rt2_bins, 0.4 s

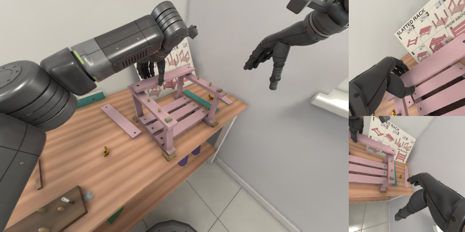R 467 -328 1088, 0 0 -100, 100 0 0, 96, tips 15 -12 123, 21 106 124, 4 106 125, -13 107 122, -28 104 102. L 626 -28 1006, 4 1 -100, -88 -48 -4, 44, tips 15 -17 124, 21 -76 125, 4 -76 125, -13 -76 122, -28 -72 109. Base. Camera 165 -18 1262, 69 -14 -71, -17 -99 3

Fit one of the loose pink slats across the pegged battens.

0 128 128 128 128 128 128 0 128 128 128 128 128 128 128 128 128 128 128 128 128 128 128 128 128 119 128 128 128 177 128 128 128 128 128 128 128 128 128 128 128 128 128 128 128 128 128 128
